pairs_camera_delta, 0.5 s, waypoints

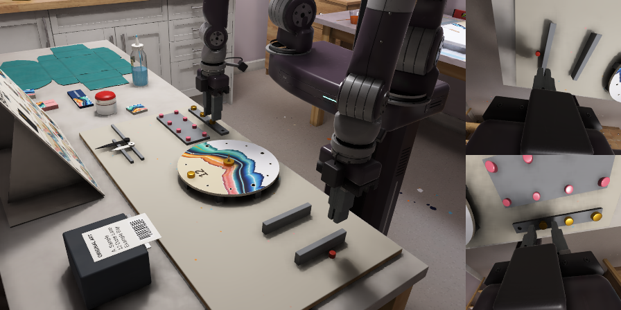R -58 -120 1189, -3 86 51, -56 -44 71, 32. L 190 104 745, -3 86 51, -57 -44 70, 3. Base. Camera 562, 3 -86 -51

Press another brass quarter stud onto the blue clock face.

R: position x=+0 y=+11 z=+7 rotation rx=+0.1 ry=+0.0 rz=+0.1 | L: position x=+0 y=+0 z=+0 grip=+4 | base forward=+0 left=+0 turn_left=+0.0
